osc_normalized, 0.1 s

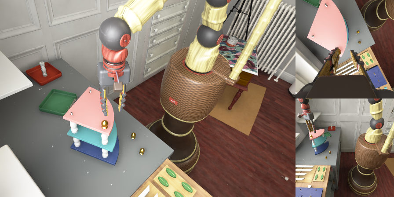R 672 5 1089, 0 0 -100, -86 51 0, 42. Base. Camera 997 371 1628, -59 -41 -70, -67 73 14

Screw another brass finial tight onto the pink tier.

[-0.084, 0.001, -0.015, 0.001, 0.001, 0.302, 0.36, 0.000, 0.000, 0.000]
